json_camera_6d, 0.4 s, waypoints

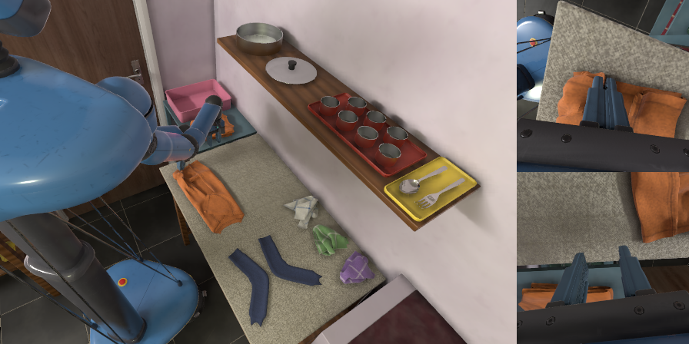R -222 -153 1483, -11 68 72, -75 42 -51, 40. L -387 -26 1478, -27 66 70, 72 -34 60, 3. Base. Camera 1147, 7 -66 -75
{"right": {"position": [-0.222, -0.153, 1.483], "rotation": [0.648, 0.600, -0.469, -0.754, 0.418, -0.507], "gripper": 0.040}, "left": {"position": [-0.387, -0.026, 1.478], "rotation": [-0.636, -0.669, 0.385, 0.722, -0.339, 0.603], "gripper": 0.003}, "base": [0.000, 0.000, 0.000]}

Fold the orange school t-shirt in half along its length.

{"right": {"position": [-0.222, -0.152, 1.483], "rotation": [0.649, 0.599, -0.470, -0.754, 0.423, -0.502], "gripper": 0.040}, "left": {"position": [-0.387, -0.026, 1.477], "rotation": [-0.636, -0.669, 0.385, 0.722, -0.339, 0.603], "gripper": 0.014}, "base": [0.000, 0.000, 0.000]}
